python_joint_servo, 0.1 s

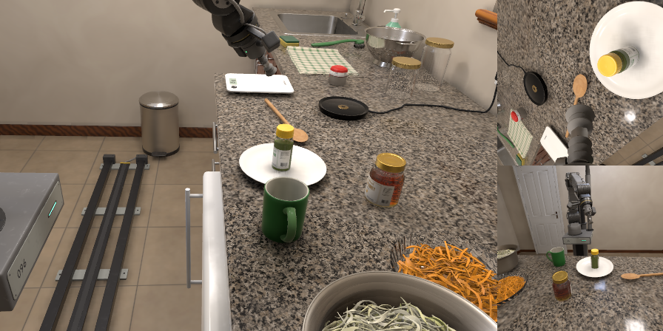R joints -23 17 -1 97 0 26 71, 606 225 240, 59 24 -77, -56 -57 -60, 40. Torso joints 518. Base. Camera 475 -597 510, 10 86 -51, 99 -8 6
arm.servo_j([-0.403, 0.299, -0.013, 1.697, 0.008, 0.458, 1.243])
arm.gripper.move(0.040)
torso.move(0.518)
base.move(0.000, 0.000, 0.000)

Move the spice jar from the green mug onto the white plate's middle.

arm.servo_j([-0.402, 0.203, -0.011, 1.867, 0.013, 0.241, 1.238])
